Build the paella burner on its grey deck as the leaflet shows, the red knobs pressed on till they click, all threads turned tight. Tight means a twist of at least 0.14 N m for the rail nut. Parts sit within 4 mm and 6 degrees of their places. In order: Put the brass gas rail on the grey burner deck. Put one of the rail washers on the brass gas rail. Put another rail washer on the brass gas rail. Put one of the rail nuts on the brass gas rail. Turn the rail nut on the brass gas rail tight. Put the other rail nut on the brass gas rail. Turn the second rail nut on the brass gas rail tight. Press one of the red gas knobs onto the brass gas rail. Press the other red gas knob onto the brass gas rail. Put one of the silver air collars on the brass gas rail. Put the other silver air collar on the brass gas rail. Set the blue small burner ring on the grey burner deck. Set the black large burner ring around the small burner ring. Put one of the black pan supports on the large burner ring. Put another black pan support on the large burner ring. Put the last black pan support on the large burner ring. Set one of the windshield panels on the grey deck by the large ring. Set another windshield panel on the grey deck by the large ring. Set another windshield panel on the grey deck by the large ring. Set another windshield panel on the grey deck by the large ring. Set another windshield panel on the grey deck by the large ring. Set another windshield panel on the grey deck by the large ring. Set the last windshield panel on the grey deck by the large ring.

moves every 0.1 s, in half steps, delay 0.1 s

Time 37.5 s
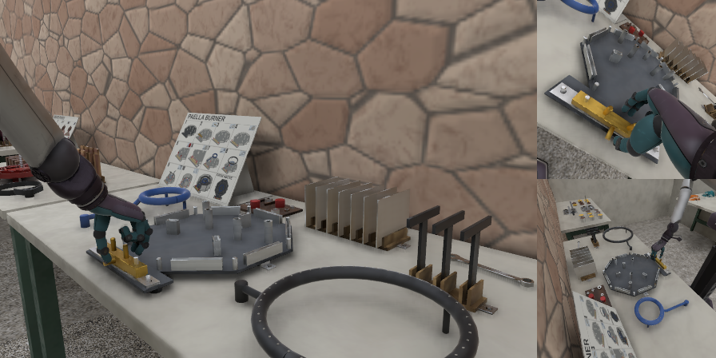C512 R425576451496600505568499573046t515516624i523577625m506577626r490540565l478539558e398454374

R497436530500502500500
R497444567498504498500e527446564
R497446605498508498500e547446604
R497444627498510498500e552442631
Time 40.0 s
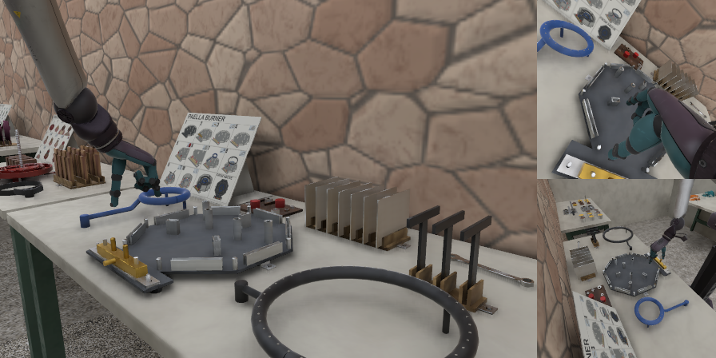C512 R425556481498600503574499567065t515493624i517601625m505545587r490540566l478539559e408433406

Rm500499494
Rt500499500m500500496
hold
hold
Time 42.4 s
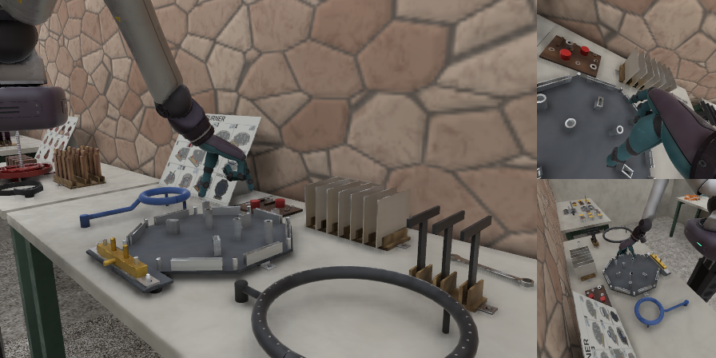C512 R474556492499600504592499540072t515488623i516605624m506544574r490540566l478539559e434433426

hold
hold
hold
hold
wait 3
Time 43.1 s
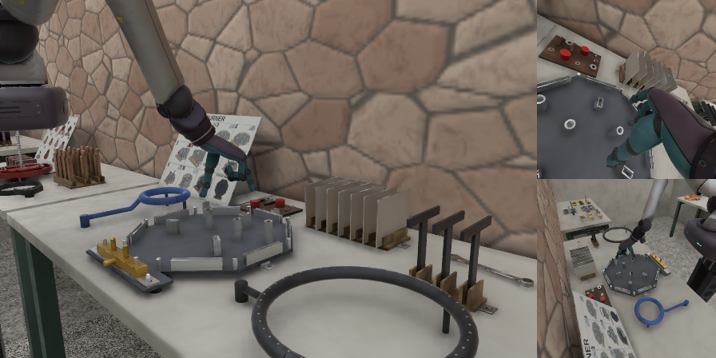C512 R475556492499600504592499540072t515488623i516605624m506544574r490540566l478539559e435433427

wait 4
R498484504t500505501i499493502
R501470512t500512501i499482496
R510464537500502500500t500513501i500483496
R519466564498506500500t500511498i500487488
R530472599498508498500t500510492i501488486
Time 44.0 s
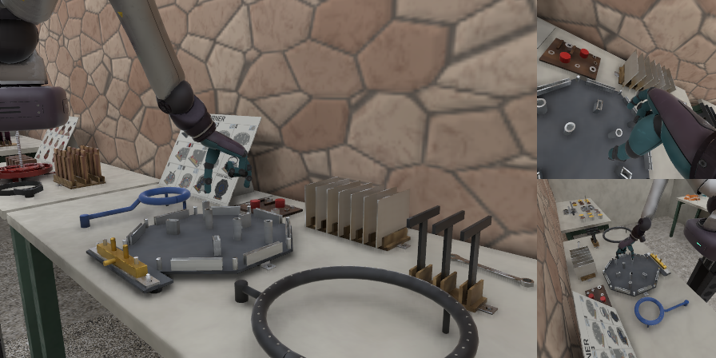C512 R475553494499600504592499540052t515499624i515588621m506544574r490540566l478539559e435430429

R537478625498510498500t500513484i501489489e548482632
R541492643498512498500t501510485i502490495e553500643
R543510648496514498500t501511490i501494499e555524645
R541536647496512500500t501511496i500495500e555550643
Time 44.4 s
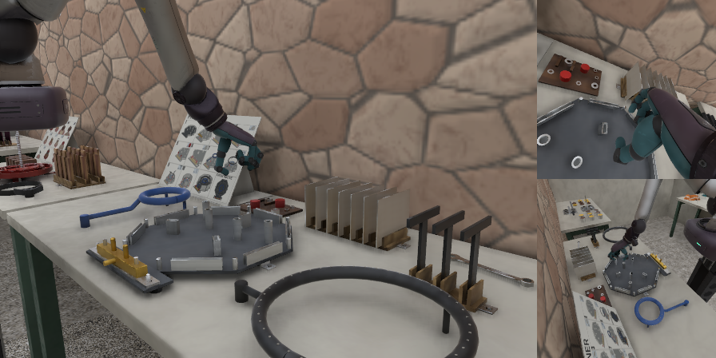C512 R481550511500600503594499535029t516514610i516573608m506544574r490540566l478539559e442427448

R539558641498512500500t501511499i500495500
R538578633498510498500t500502500i500498500
R535588623498510498500t500502498i501493497m500500498r500500498l501501499
R529592606498510498500t500501500i500498500m500500501r500499500l501500501
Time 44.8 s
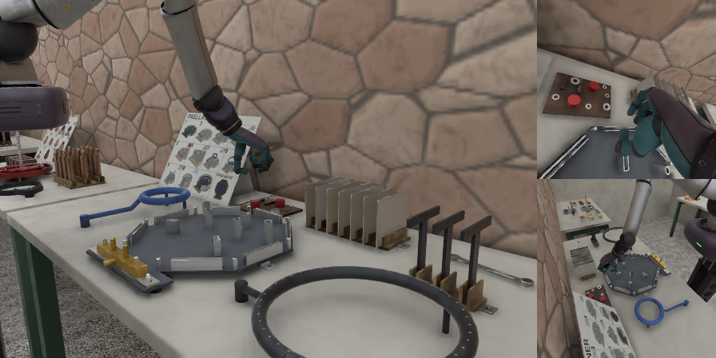C512 R488558533499600501596500529015t517526606i517567608m506544574r490540566l478539559e450436469

R523588586t501503501m500500501r500500501e521602586
R516578555t500501500i500498500m500500501r500500501l500500501e514586557
R509562529500502498500t501508497i502492496m500500497r500501498l500500498e510570535
R503538510t500502499i500498499m500500499r500500499l500500499e506544516
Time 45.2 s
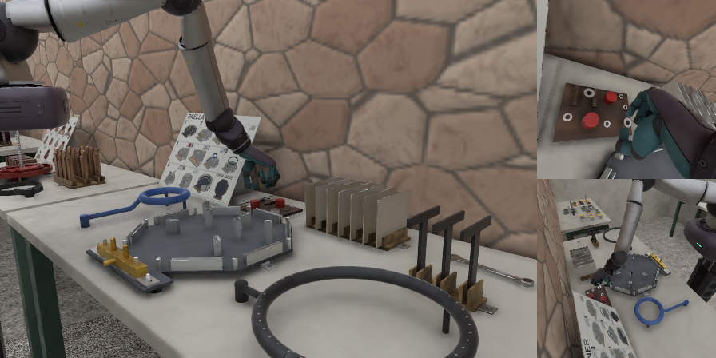C512 R492573549499600500597501525012t517527606i518565607m506543574r490540566l479539560e454451485

Rt500499501i499504502m500500501r500500501
Rt500497502r500500501l500500501
hold
R500498498
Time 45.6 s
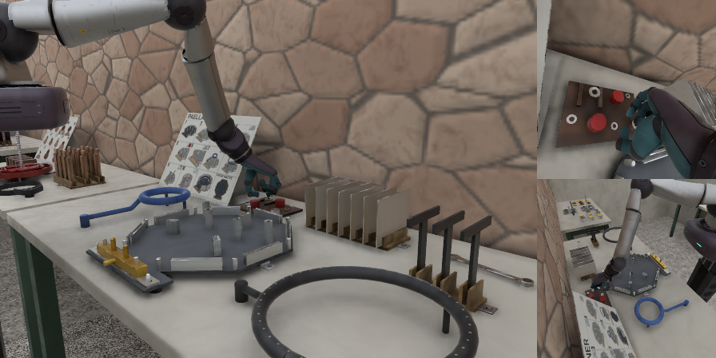C512 R493578550500600500597500524010t517529606i518565608m506543574r490540566l479539559e455457487

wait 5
R500496496
hold
hold
R498510498
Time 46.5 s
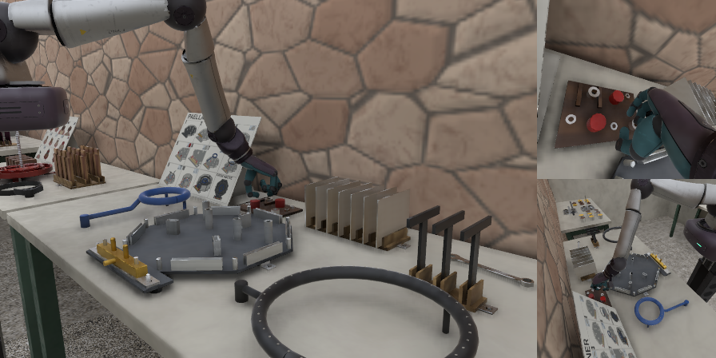C512 R493578550500600500597500524011t518529607i517566608m506543574r490540566l479539559e455457486

R498526500
R498542500500502500500
R498552500
R498548498
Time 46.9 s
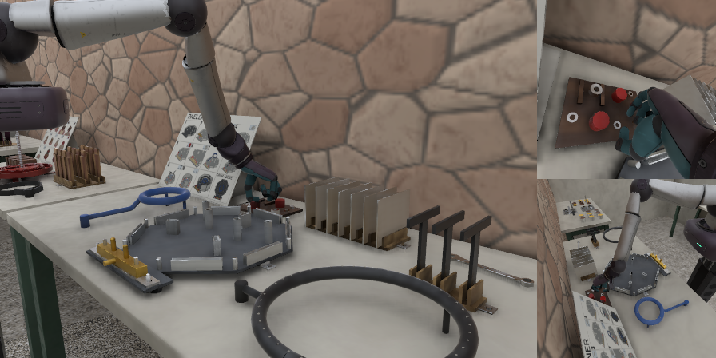C512 R493582550500600500597500524011t518529607i517566608m506543574r490540566l479539559e455460487

R498538498
R498522498
R500510498
hold
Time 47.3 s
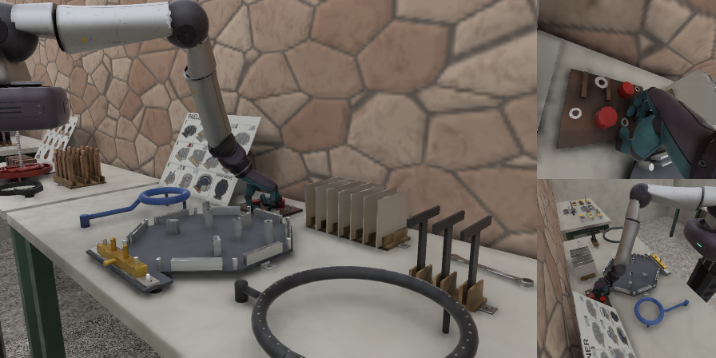C512 R493588550500600500597500523011t518529607i517565607m506543574r490540566l479539559e455465489

hold
hold
Rt500505500i501496501
hold
Ri500495500
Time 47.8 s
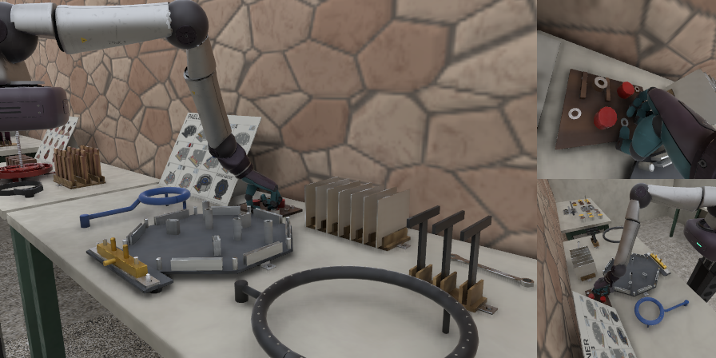C512 R493589550500600500597500523008t518531606i518563607m506543574r490540566l479539559e455466489

Ri500495500
Rt500501500
Rt500498500i500496501
Ri500500501
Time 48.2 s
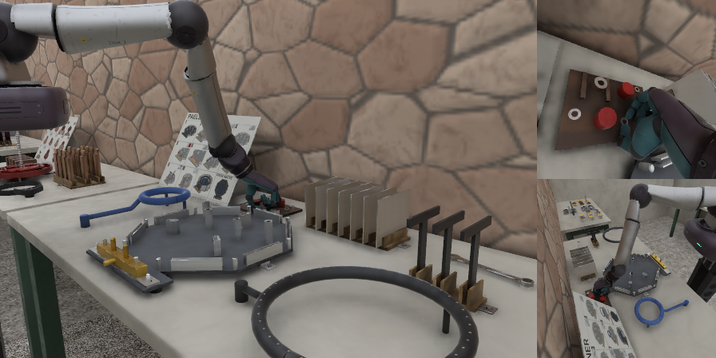C512 R493589550500600500597500523003t518534606i518559607m506543574r490540566l479539559e455466489

Rt500502499i500497499m500500499r500500499l500500499
Rt500504499m500500497r500500497l501500497
Rm500500497
Ri501497499m500500497r500500497l501501497
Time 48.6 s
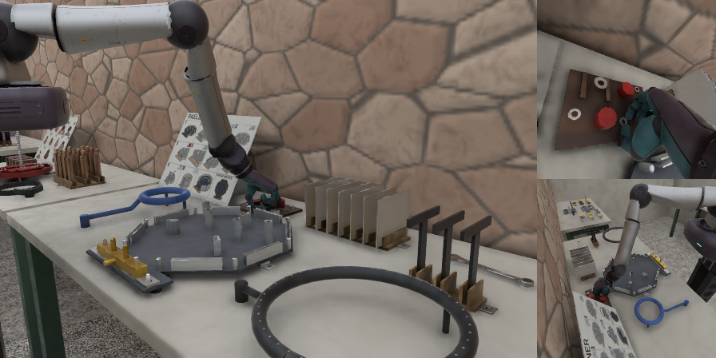C512 R493589550500600500597499523002t517533606i518558607m506543572r490540564l479539557e455466489

Rt501504499m500500497r500500497
R496494498m500500497l500500498
R496484498i500496499m500500497r500500497l500500498
R496468498e499476494
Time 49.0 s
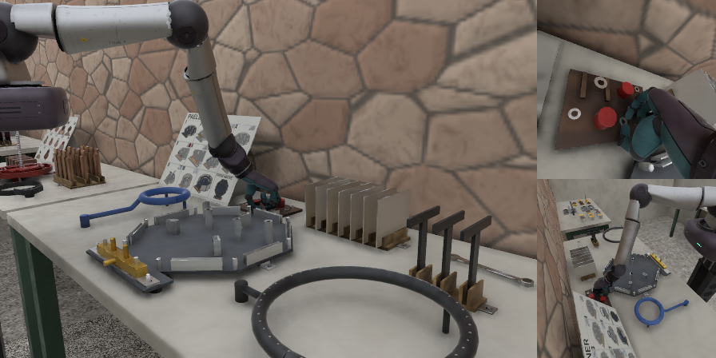C512 R493588550500600500597500523002t518534607i519558608m506543568r490540561l479539555e455466489

R498448498t500504498m500500497r500501498l500501498e499460488
R497432494500502500500t500503498i501497498m500501498l500501499e498448482
R492418485500506500500t500502499m500501500r499501500l500501500
R482416462500518500500m500500502r499501501l500500501
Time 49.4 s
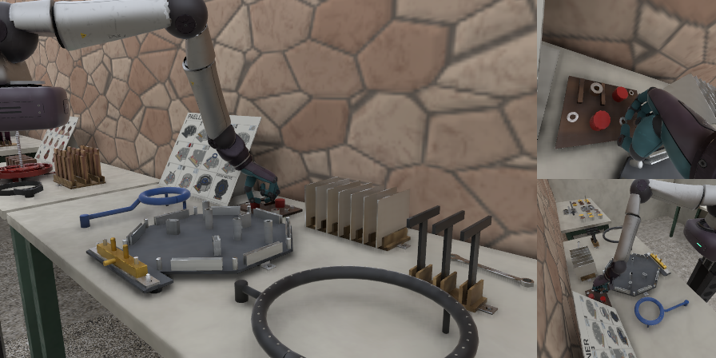C512 R493581550500600500597500523003t518534607i519558608m506544565r491541558l479541553e455461487

R466424423500538500500l500500502
R452438388500556500500i500498499r500500501
R442450363500568502500
R434456350500576500500t500503498i500497499e490452439
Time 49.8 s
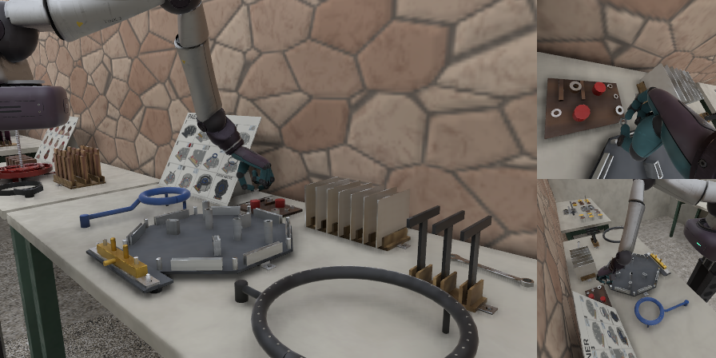C512 R488570538500600500600500503003t517533607i519558608m506544567r490541560l478541554e454449481

R432460344498578500500t500504498e489458435
R429466340498580500500i501496498m500500499r500500499l501500499
R429472340498582502500t501504498r500501498
R429478338498582502500m500501498l500500498
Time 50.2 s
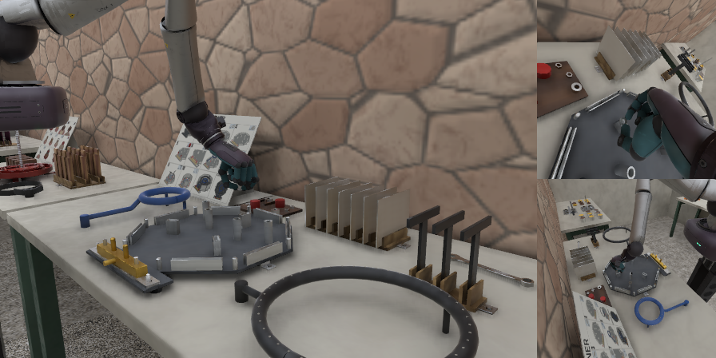C512 R478564514500600501592500462002t517534606i518558608m506544567r490541560l479541554e452442471

R429486338498582500500e486484425
R429494338498582500500r500500499
R427504339498584500500
R427512339500584500500
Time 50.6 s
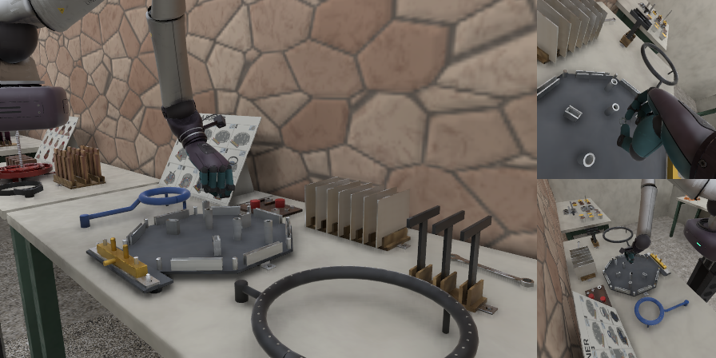C512 R467562489500600500567500426003t518534606i519558608m506545565r490542558l478541552e450438460

R427520341500582500500e480512408
R429528342500580502500e476518402
R427534343498580502500e471524398
R430538346498580502500t500503499i500497499m500499501r500500501l501500501
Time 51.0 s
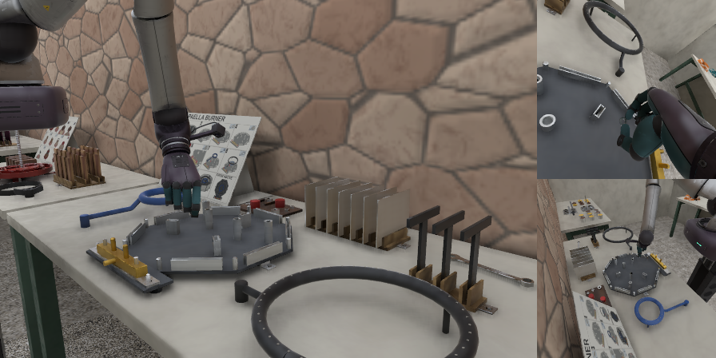C512 R456566464500600501529501404003t518534606i519558608m506545565r490542558l478541552e447439445

R430538346498580500500m500499502
R435538360500572500500r500500502l501500502
R446540381500562500500
R459542412500544500500e472534441
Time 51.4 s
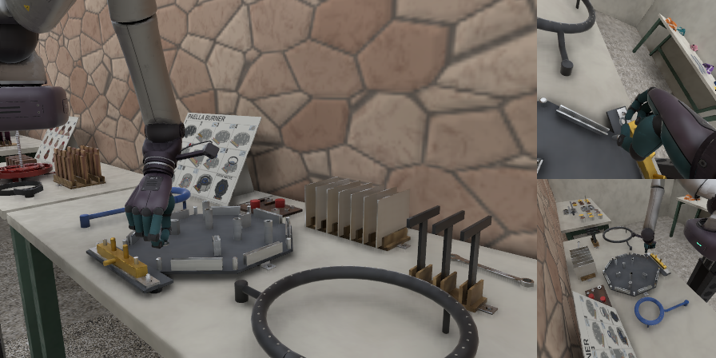C512 R446572441500600500487500401002t518534607i518558608m506544567r490542560l479540554e441443430

R475548448498528500500e490544463
R485542475
hold
hold
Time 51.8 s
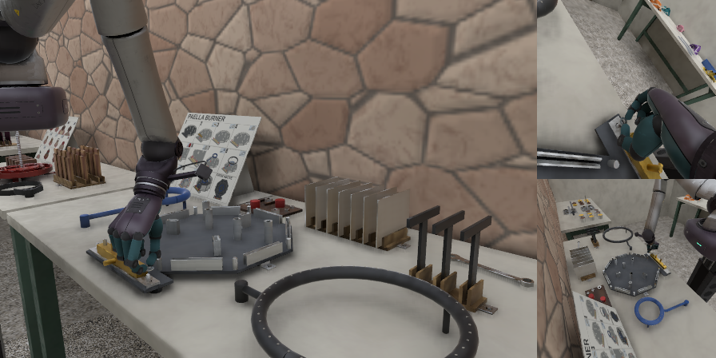C512 R442580432500600500472500404002t518534607i518558608m506544567r490542560l479541554e438449422

R498502500500500500500
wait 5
R498496502
hold
hold
R496498504
